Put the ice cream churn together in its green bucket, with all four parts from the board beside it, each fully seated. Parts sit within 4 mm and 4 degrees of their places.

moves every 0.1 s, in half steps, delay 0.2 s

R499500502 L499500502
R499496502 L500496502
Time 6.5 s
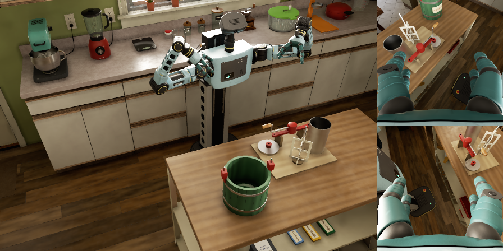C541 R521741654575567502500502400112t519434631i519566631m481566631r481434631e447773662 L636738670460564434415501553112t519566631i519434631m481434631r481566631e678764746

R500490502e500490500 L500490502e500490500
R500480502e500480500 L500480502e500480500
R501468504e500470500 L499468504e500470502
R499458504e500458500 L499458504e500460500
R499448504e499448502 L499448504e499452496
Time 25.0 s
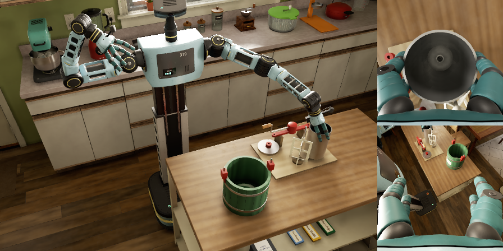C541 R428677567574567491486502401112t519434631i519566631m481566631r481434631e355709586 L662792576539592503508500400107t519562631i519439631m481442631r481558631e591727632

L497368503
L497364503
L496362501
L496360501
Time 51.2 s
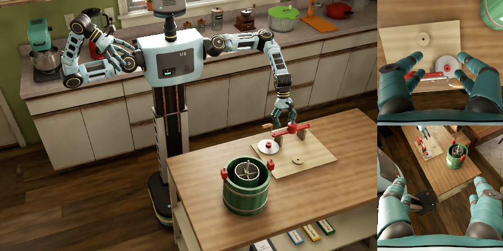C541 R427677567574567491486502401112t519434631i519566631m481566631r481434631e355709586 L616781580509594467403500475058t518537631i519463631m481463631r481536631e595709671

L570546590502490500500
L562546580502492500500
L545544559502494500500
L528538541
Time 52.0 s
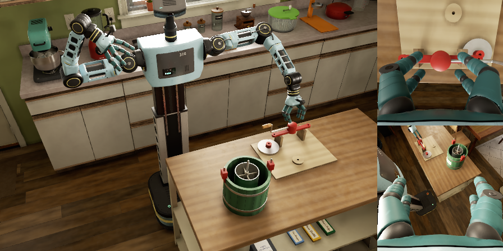C541 R427677567574567491486502401112t519434631i519566631m481566631r481434631e355709586 L636795605512594469406500466058t518537631i519463631m481463631r481536631e593703677

hold
hold
hold
hold
L496498501
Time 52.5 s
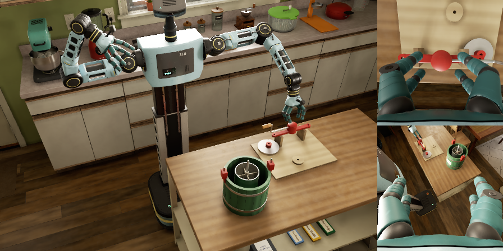C541 R427677567574567491486502401112t519434631i519566631m481566631r481434631e355708586 L636796605512594469406500465058t518537631i519463631m481463631r481536631e593704677

hold
hold
L498498500
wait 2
L498510500
L500524502
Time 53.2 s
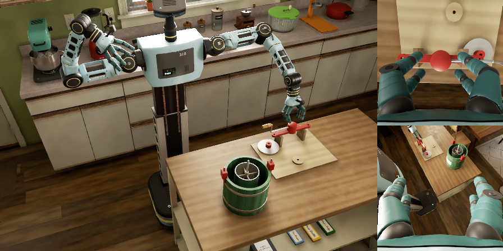C541 R427677567574567491486502401112t519434631i519566631m481566631r481434631e355708586 L635795605512594469406500465058t518537631i519463631m481463631r481536631e593704677

L500540502
L500552502
L499554502
L500548502
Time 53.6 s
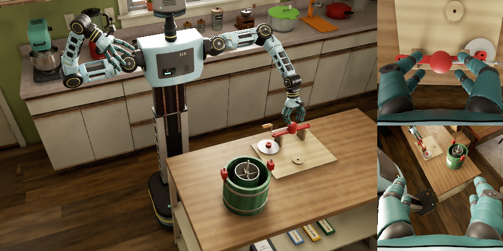C541 R427677567574567491486502401112t519434631i519566631m481566631r481434631e355708586 L636799605512594469406500465058t518537631i519463631m481463631r481536631e594705676

L500538502
L499532502
L499520502
L496510501500502500500
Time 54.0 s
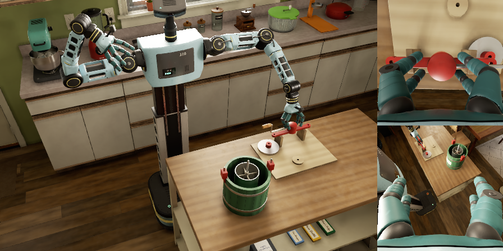C541 R427677567574567491486502401112t519434631i519566631m481566631r481434631e355708586 L636808605511594469406500465058t518537631i519463631m481463631r481536631e595710673

hold
L499500502r500501500
hold
hold
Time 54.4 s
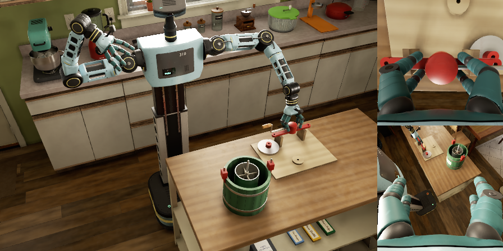C541 R427677567574567491486502401112t519434631i519566631m481566631r481434631e355708586 L636810605511594469406500466058t518537631i519463631m481463631r481536631e595712672

Lt500488500i500512500m500512500r500488500
hold
Lt500488500i500512500m500512500r500488500
Lt500498499i500503499m500503499r500497499
Lt500491497i500514496m500513496r500486496
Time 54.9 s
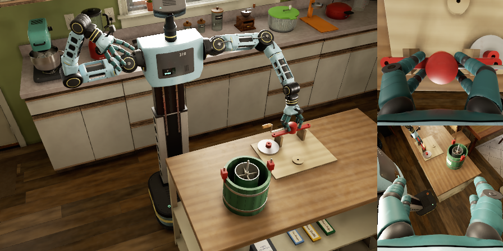C541 R427677567574567491486502401112t519434631i519566631m481566631r481434631e355708586 L636810605511595469406500466043t518529631i519470631m481469631r481531631e595712672

Lt500483494i500525490m500525491r500473490
Lt500478492i500531486m500530487r500467486
Li500529487m500528488r500469487
Lt500480493
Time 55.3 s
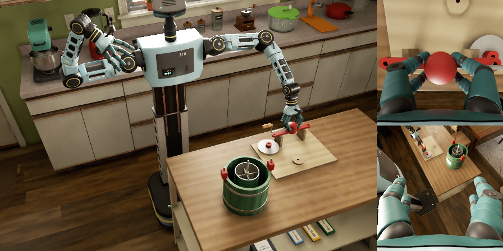C541 R427677567574567491486502401112t519434631i519566631m481566631r481434631e355708586 L635810605511595469406500466033t518525630i519476630m481476630r481526630e595712672

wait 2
L500484502
L498470500
L486450491
L464442479
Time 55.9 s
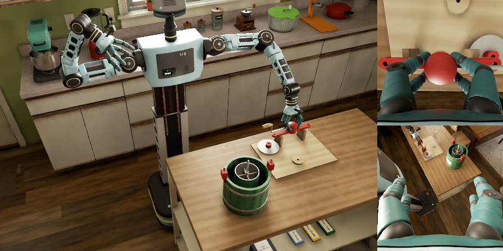C541 R427677567574567491486502401112t519434631i519566631m481566631r481434631e355708586 L636810605511595470406500466031t519524630i519477630m481476630r481525630e595712672

L436446462
L409462443
L394480430
L386496424
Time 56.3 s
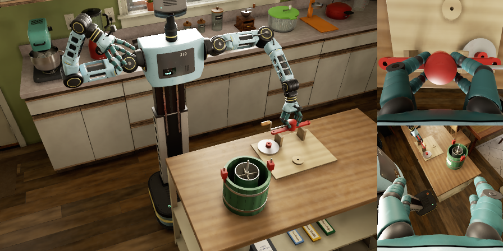C541 R428677568574567491486502401112t519434631i519566631m481566631r481434631e355708586 L631802602512594469406500466031t519524630i519477630m481476630r481525630e594707674

L386504424
L386512424
L386514426
L384518426499500502500e502562440
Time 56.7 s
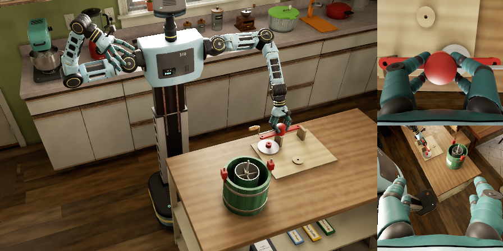C541 R427677567574567491486502401112t519434631i519566631m481566631r481434631e355708586 L613801589512595470406501466031t519524630i519477630m481476630r481525630e595711671

L386520426e499564433
L386524426e493568424
L388526425e485570417
L389530427
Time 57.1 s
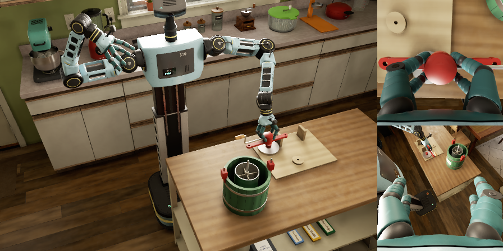C541 R427677567574567491486502401112t519434631i519566631m481566631r481434631e355708586 L594805576511595470406500465031t519524630i519477630m481476630r481525630e596722662

L389534429
L390538431
L394544432
L401548437
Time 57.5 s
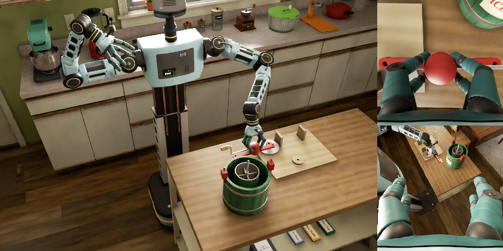C541 R427677567574567491486502401112t519434631i519566631m481566631r481434631e355708586 L575811563511595470406500465031t519524630i519477630m481476630r481525630e592734648

L421554453
L445556468
L470552486500502502500
L487544497
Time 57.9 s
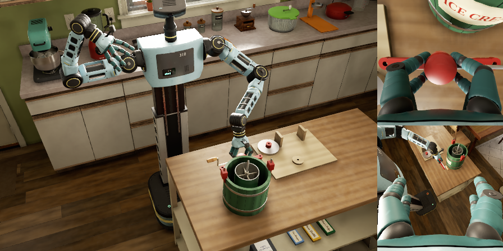C541 R427677567574567491486502401112t519434631i519566631m481566631r481434631e355708586 L558820551511595470406500465031t519524630i519477630m481476630r481525630e584745634

L499536504
L501530504
L503518505
L501506504498500500500
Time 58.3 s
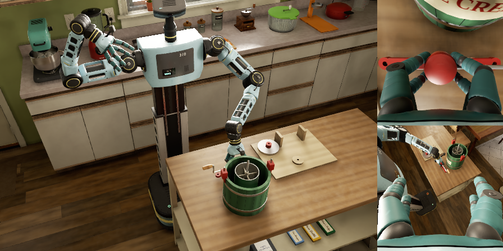C541 R427677567574567491486502401112t519434631i519566631m481566631r481434631e355709586 L554828549511595470406500466031t519524630i519477630m481476630r481525630e579749630

hold
hold
hold
L500502502t500485495i500523491m500521492r500476491
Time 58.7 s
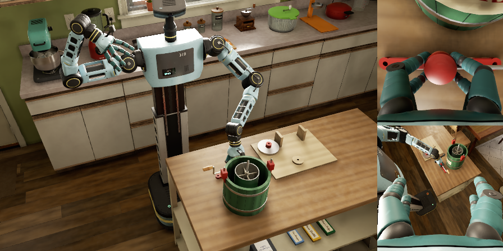C541 R427677567574567491486502401112t519434631i519566631m481566631r481434631e355709586 L555832549511595470406500466031t519524630i519477630m481476630r481525630e578750630

L500500502t500495499i500508498m500507498r500492498
Lt500501500i500499500m500499500r500501500
L500498502t500503500i500497500m500497500r500503500
L500496502t500505500i500495500m500495500r500505500
L500494502t500511500i500488500m500489500r500511500
L500480502t500510501i500489501m500489501r500510501
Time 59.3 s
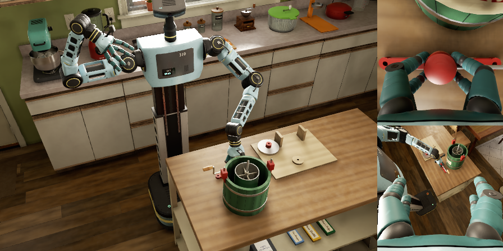C541 R427677567574567491486502401112t519434631i519566631m481566631r481434631e355709586 L555832549511595470406500466036t519526630i519474630m481474630r481527630e578750630

L501464504t500507501i500492501m500492501r500507501
L501438504500498500500m500497501
L506420507500494500500i500499500
L523416521500482498500
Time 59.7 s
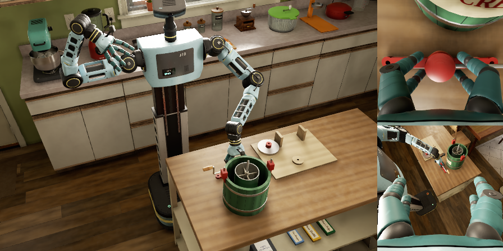C541 R427677567574567491486502401112t519434631i519566631m481566631r481434631e355709586 L555829549511595470406500466057t519537631i519464631m481464631r481536631e579749630

L544424537500468498500
L558442548500458498500
L564460553500456498500
L563474551500454498500
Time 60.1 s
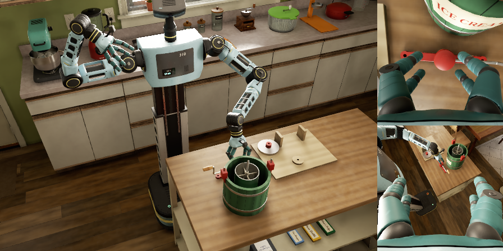C541 R427677567574567491486502401112t519434631i519566631m481566631r481434631e355709586 L558815552514594470409500458058t519537631i519463631m481463631r481537631e584744634

L559482550500454498500
L556486547500454498500
L554490547501454498500
L554492545499454496500
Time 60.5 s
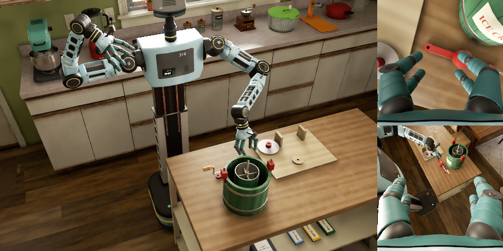C541 R427677567574567491486502401112t519434631i519566631m481566631r481434631e355709586 L569810560522594474424500435058t519537631i519463631m481463631r481537631e589740641

L554496545499454496500
L553496543499454496500
L551498544500454498500
L551500544500454498500
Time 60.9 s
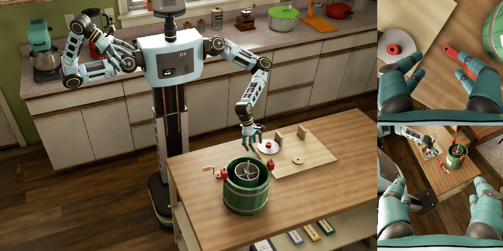C541 R427677567574567491486502401112t519434631i519566631m481566631r481434631e355709586 L578808568530594481444501417058t519537631i519463631m481463631r481537631e591738647

L553502543500454498500
L556504545500454498500
L556506547500456498500
L559510550499456496500
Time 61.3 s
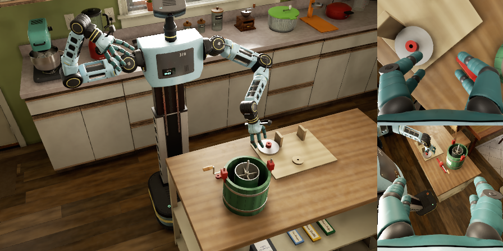C541 R427677567574567491486502401112t519434631i519566631m481566631r481434631e355709586 L587808575535593489469501405058t519537631i519463631m481463631r481537631e592736650

L561514552499456496500
L561522552499458496500
L558528548500462498500
L546534539500470498500
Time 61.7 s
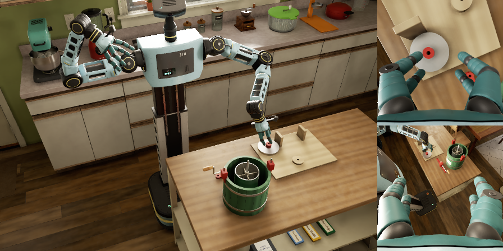C541 R427677567574567491486502401112t519434631i519566631m481566631r481434631e355709586 L597810583538593499495500400058t519537631i519463631m481463631r481537631e593733654

L531534526500478498500
L516524515
hold
hold
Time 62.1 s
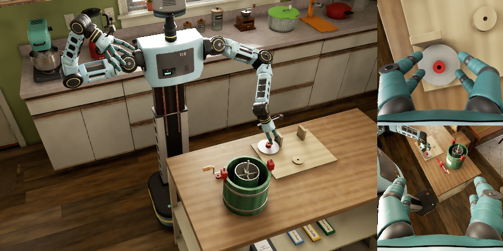C541 R427677567574567491486502401112t519434631i519566631m481566631r481434631e355709586 L606816590538592506515500401058t519537631i519463631m481463631r481537631e593733656

hold
L499512502t500495500i500505500m500505500r500495500
L497528503
L497544503t500495500i500505500r500495500
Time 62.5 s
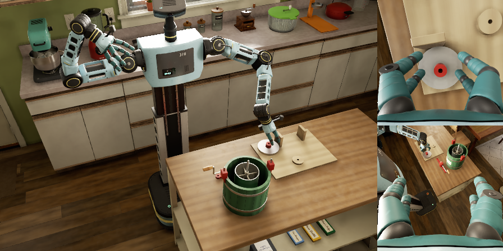C541 R427677567574567491486502401112t519434631i519566631m481566631r481434631e355709586 L607817591539592507517500401058t519537631i519463631m481463631r481537631e593734656

L497552503t500495499i500508499m500508499r500492499
L499550502499500502500t500499500i500501500m500501500r500499500
L499542502
L499526502r500502500
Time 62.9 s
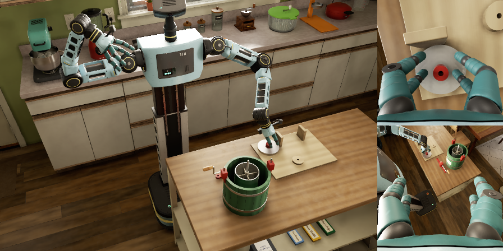C541 R427677567574567491486502401112t519434631i519566631m481566631r481434631e355709586 L607825591538592507517500401045t519531631i519470631m481470631r481530631e591737655

Li500499500
hold
L499510502
Lm500498501
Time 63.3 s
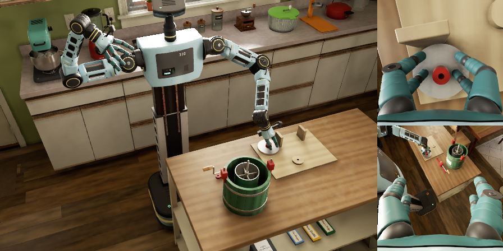C541 R426677568574567491486502401112t519434631i519566631m481566631r481434631e355709586 L607828591538592506517500401047t519532631i519469631m481470630r481531631e590739654

Lr500501501
Lm500502501r500494502
Lr500495502
hold
hold
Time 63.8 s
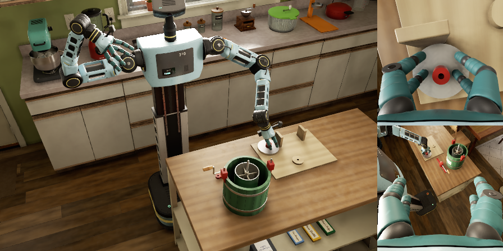C541 R427677568574567491486502401112t519434631i519566631m481566631r481434631e355709586 L607828591537593506517500401047t519532631i519469631m481470631r481531631e590739654

Lr500497501
hold
Lm500502500
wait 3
L501498504
L499480502504502499500
L497454497504506499500
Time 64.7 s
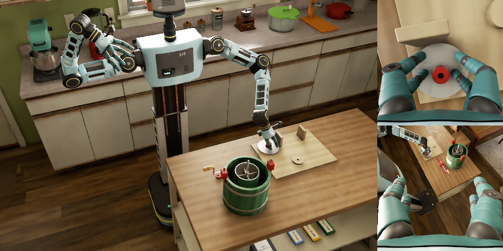C541 R426677568574567491486502401112t519434631i519566631m481566631r481434631e355709586 L606828591538593505517499401047t519532631i519469631m481470631r481530632e591739654

L493426487502512500500
L483406469500522500500
L473398453500530500500
L464396434500538500500
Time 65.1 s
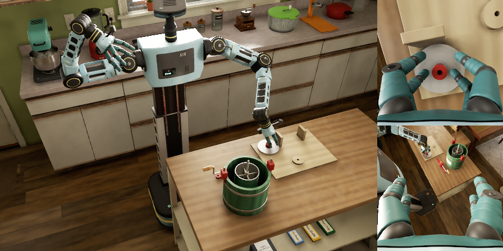C541 R427677567574567491486502401112t519434631i519566631m481566631r481434631e355708586 L606821590538592505514500401047t519532631i519469631m481471631r481527633e592736655

L460400425500544500500
L457408422500546502500
L458416424500548500500
L458424426500548500500
